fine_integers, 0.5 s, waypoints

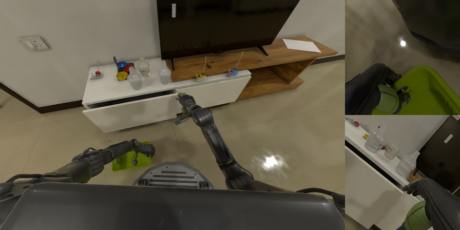R 522 -30 436, 39 16 -91, 84 35 42, 96, tips 15 -12 123, 21 104 125, 4 106 126, -13 107 122, -28 104 102. L 336 187 61, -3 15 -99, -15 98 15, 0, tips 17 -38 124, 26 -50 125, 5 -51 124, -12 -50 121, -27 -50 110. Base. Camera 92 3 973, 57 2 -82, 4 -100 0
52180,-2978,43590,15826,23689,5247,9600,1516,-1217,12298,2075,10406,12477,374,10564,12577,-1268,10710,12161,-2814,10442,10219,33604,18655,6088,2398,-31066,-2372,0,1726,-3819,12370,2610,-5046,12488,461,-5075,12376,-1239,-4971,12127,-2742,-4979,10970,0,0,0

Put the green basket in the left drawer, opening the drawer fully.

52177,-2960,43595,15823,23686,5247,9600,1492,-1200,12307,2076,10619,12457,369,10580,12575,-1276,10648,12150,-2814,10434,10224,33599,18672,12077,2521,-31079,-2382,53,1809,-6311,11236,1945,-3501,11777,433,-4690,12190,-1167,-4561,11946,-2714,-5013,10958,-15,-4,1
